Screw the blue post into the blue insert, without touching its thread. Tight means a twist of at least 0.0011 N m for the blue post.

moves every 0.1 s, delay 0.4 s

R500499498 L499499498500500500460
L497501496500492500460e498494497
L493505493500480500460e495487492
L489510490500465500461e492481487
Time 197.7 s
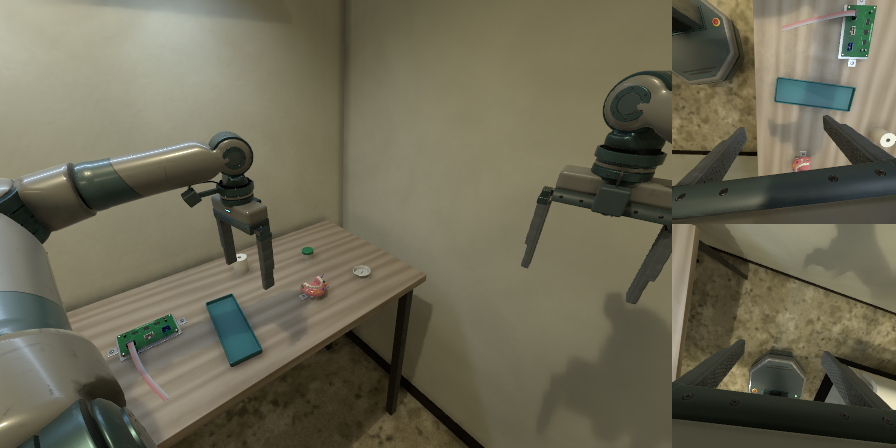C527 R595576349500600500575500434128e611522266 L450601389500600500425500566128e379545343

L487514489500450500500
L487518490500440500500e492485487
L490520493500434500500e496490492
L496521498500432500500e499500499
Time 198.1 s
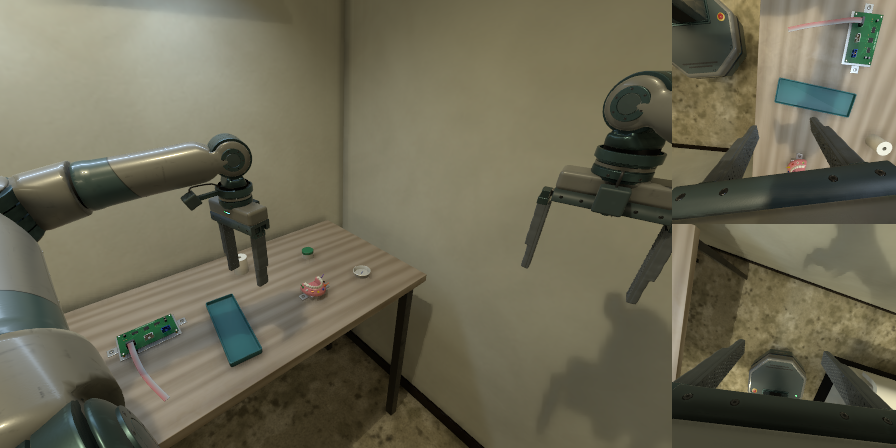C527 R595576349500600500575500434128e611522265 L449603389500600500417500556072e378544342

L503522503501432499500e503509506
L510519509501440499500e506521513
L515514512502455498500e508533517
L516509515502468498500
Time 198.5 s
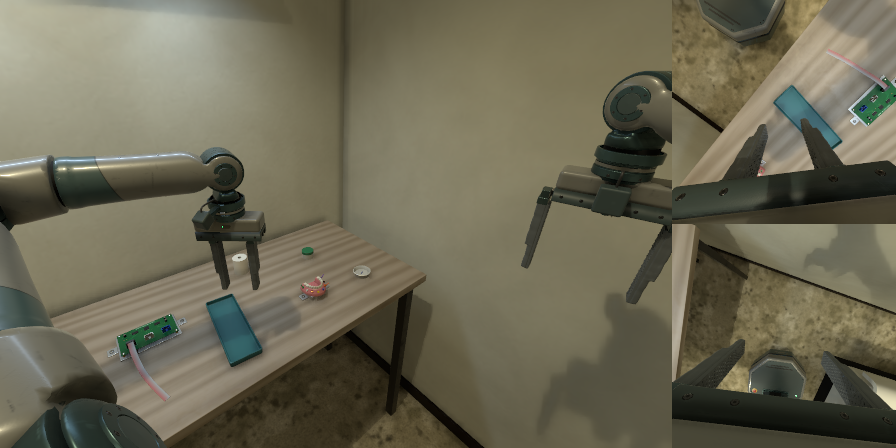C527 R595576349500600500575500434128e611522266 L445609386500600500400500493056e376537338

L517506515502476498500e511575521
L515505515502479498500e516589521
L515506515502480498500e523587521
L519506519502478498500
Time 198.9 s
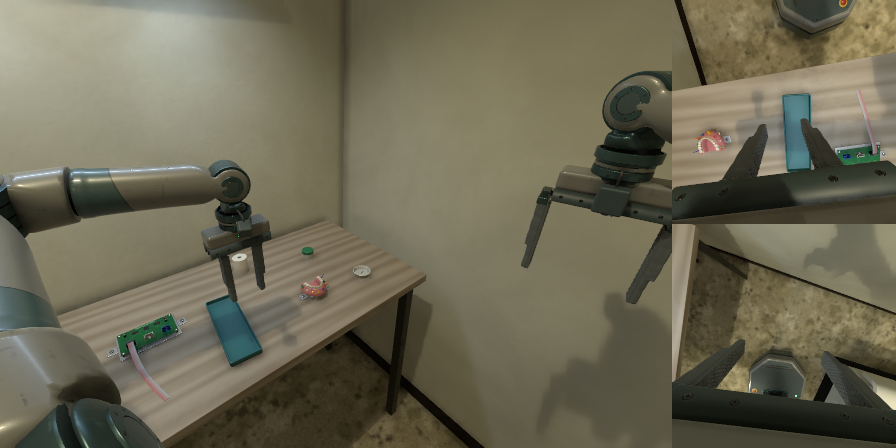C527 R595576349500600500575500434128e611522266 L448615390501600501424501435056e377541340

L529508527503474497500
L539508536503470496500e550554529
L547509544504467495500e551533530
L552509550504465494500e553517531
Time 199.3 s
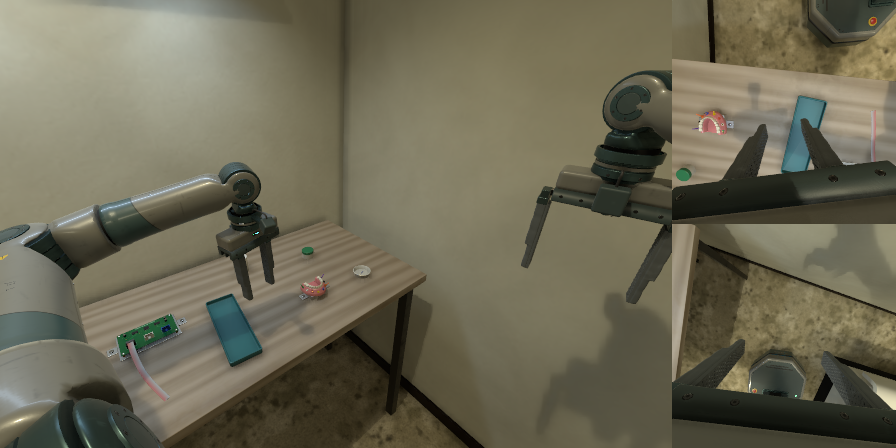C527 R595576349500600500575500434128e611522266 L454617395503600503442504418056e381564346

L554509553505465493500e556516529
L555509555505466492500e561520527
L556510556505468491500e564521524
L556511556505469491500
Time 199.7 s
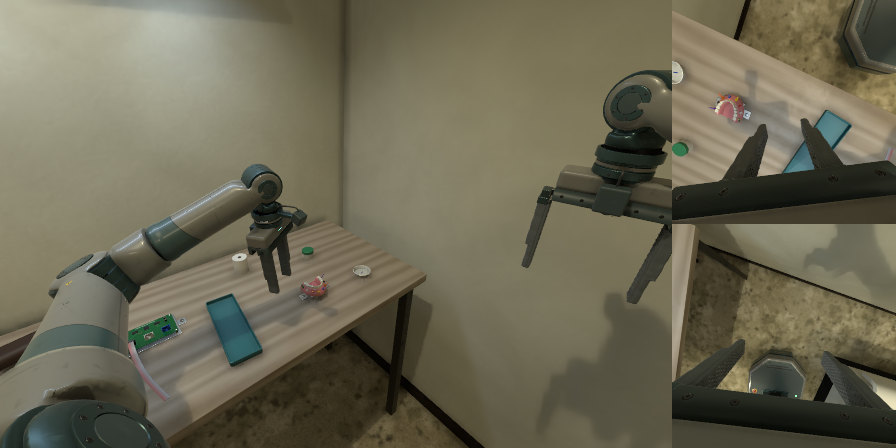C527 R595576348500600500575500434128e611522265 L466620407506600507473508404056e395583354

L556511555504469491500
L555511555504469490500
L555513555504469489500
L554515555503469489500
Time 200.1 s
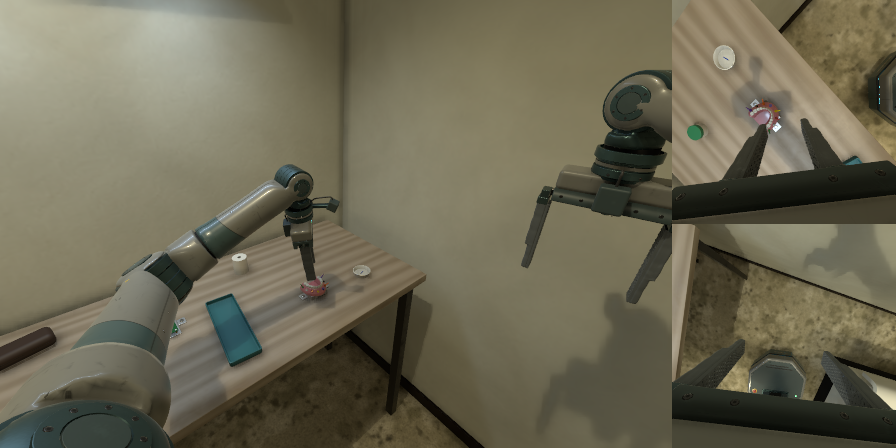C527 R595576348500600500575500434128e611522265 L484624425511598514512512401056e414588363

L550519551503469489500
L547521548502469488500e572504502
L540522542502471489500e574509496
L533523534501475491500e572507492
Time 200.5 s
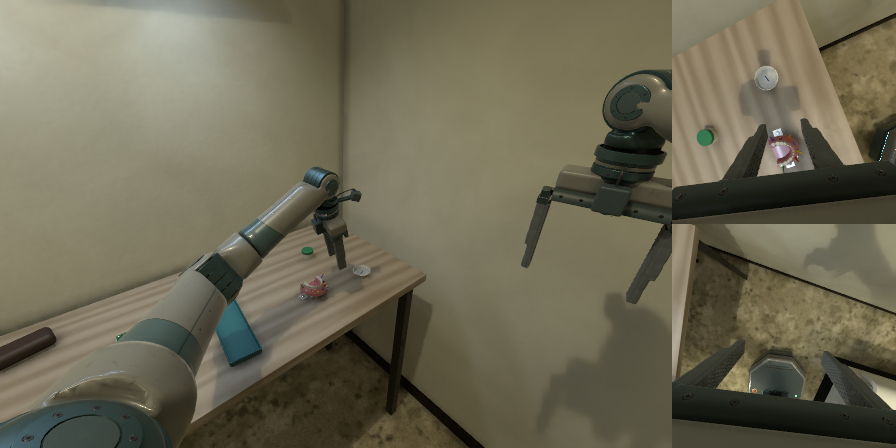C527 R594576348500600500575500434128e610522265 L502628443516597520547511412056e436592369

L522521522501482494500e556506492
L512514511
hold
hold
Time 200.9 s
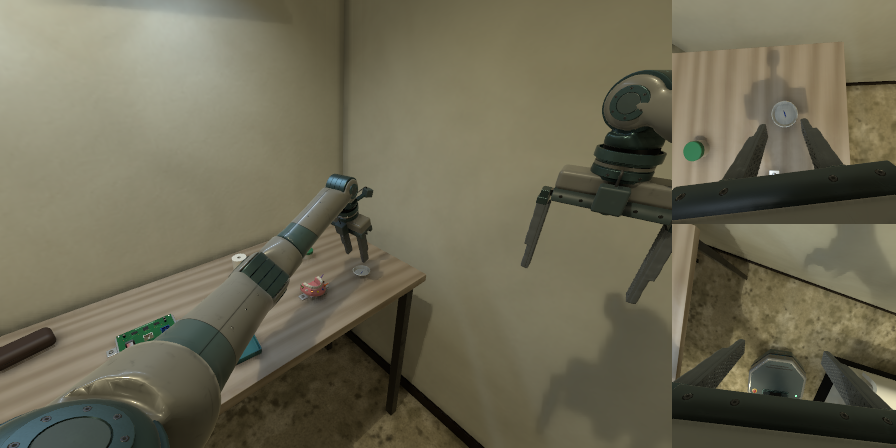C527 R594576348500600500575500434128e610522265 L518635459520594526574503433056e459593370

hold
hold
hold
hold
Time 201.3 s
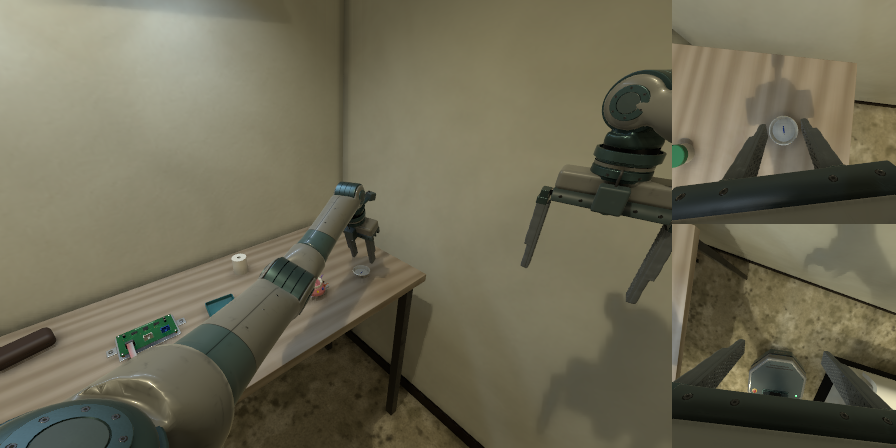C527 R594576348500600500575500434128e610522265 L522640463521594529582500442056e472595368

L499497497
L499496497
hold
hold
hold
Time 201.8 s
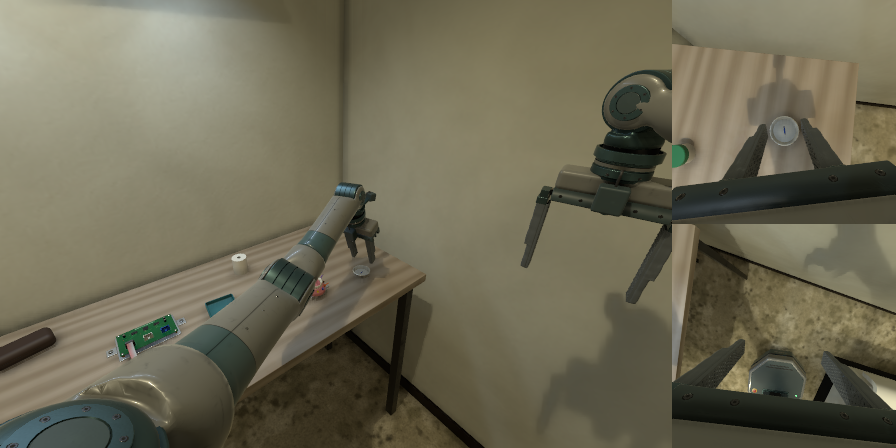C527 R594576348500600500575500434128e610522265 L522640463520593529582500442056e472595368

L500500498500500500460
L500503498500500499460
L500508499501501499461
L500513500501502499500
L499516501
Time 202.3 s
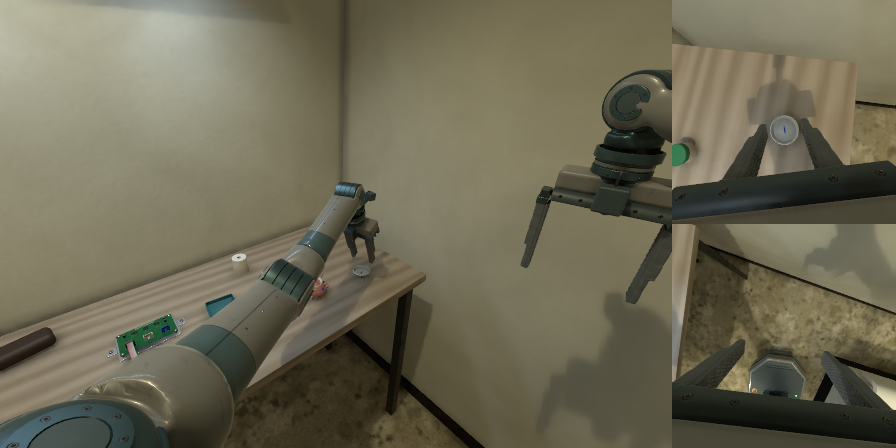C527 R594576348500600500575500434128e610522265 L522639463520593529582500442056e472596368

L500518501501502499500
L500519500
L500518499
L500516499
